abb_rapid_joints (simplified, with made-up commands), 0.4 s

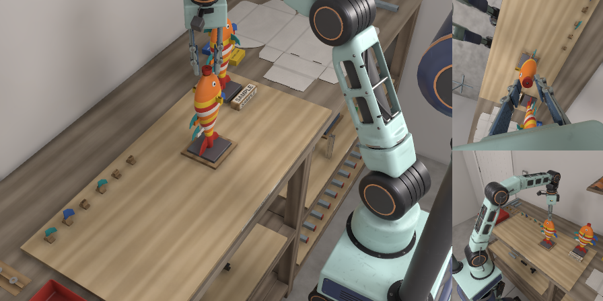R joints 15 25 3 71 -1 83 -139, 554 -120 304, 0 0 -100, 80 60 0, 36. Torso joints 354. Base. Camera -76 821 1121, 37 -61 -70, -85 -52 0
MoveAbsJ [14.8,25.3,2.8,71.2,-1.3,83.3,-139.0], v10, fine, tool0;
g_MoveTo 36.1;
Set_torso [353.6];
Set_base [0.0,0.0,0.0];

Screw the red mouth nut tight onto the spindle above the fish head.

MoveAbsJ [14.7,25.2,2.8,71.2,-1.3,83.4,-138.9], v10, fine, tool0;
g_MoveTo 19.2;
Set_base [-0.1,0.1,0.0];
